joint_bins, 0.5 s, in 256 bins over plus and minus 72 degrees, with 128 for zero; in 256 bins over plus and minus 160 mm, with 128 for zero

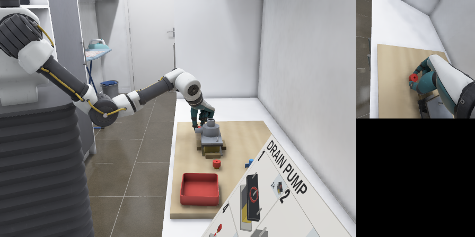R joints 35 -5 76 14 -79 -25, 602 -137 932, -4 3 -100, 88 48 -2, 11, tips 16 29 124, 15 64 126, 7 45 63, -10 43 56, -22 41 51. Torso joints 431. Base. Camera 80 -1206 1390, 35 87 -33, 92 -38 -3

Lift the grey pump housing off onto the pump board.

125 128 141 123 124 144 140 128 105 128 128 152 128 127 127 135 128 126 134 128 126 133 128 128 128 128
